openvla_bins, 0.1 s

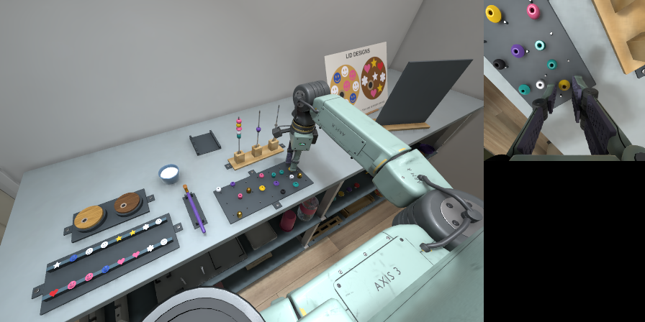R 176 6 679, 0 70 71, 9 -71 70, 24. Base. Head -28 45. Camera 524, 0 -71 -71

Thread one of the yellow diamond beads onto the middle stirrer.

128 131 131 128 128 128 52 128 128 128 128 128
